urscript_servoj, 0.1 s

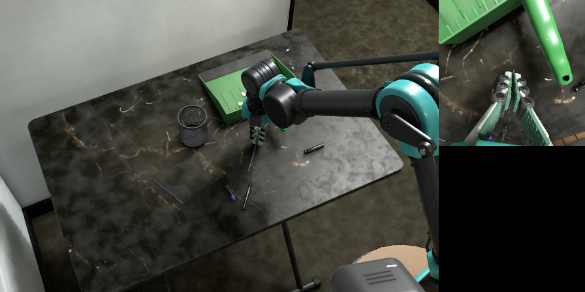R joints -59 33 133 -1 89 -126, 539 500 788, 2 0 -100, 8 -100 0, 2. Camera -338 262 2059, 53 21 -82, 35 -94 -2
servoj([-1.0293, 0.5695, 2.3252, -0.0139, 1.5599, -2.1924])
rq_move(250)

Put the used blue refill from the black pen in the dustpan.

servoj([-1.0184, 0.5625, 2.2493, -0.0136, 1.5609, -2.2208])
rq_move(255)
